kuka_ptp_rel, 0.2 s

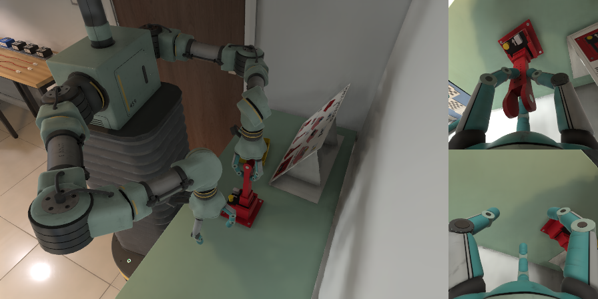R joints 95 53 -105 116 -121 94 133, 439 -266 159, 0 0 -100, 14 99 0, 89, tips 0 -52 147, 46 26 147, -46 26 147. L joints 85 6 -87 84 -127 105 127, 497 -66 179, 0 -9 -100, 14 99 -9, 17, tips 0 15 146, 13 -8 146, -16 -9 146. Torso joints 417. Base. Camera 639 -656 860, -26 68 -69, 94 33 -3

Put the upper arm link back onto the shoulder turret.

R: GRIP(89.9)
L: PTP_REL {A1 0.31, A2 -1.42, A3 -1.14, A4 -1.27, A5 -0.48, A6 0.62, A7 -0.04}
L: GRIP(2.0)
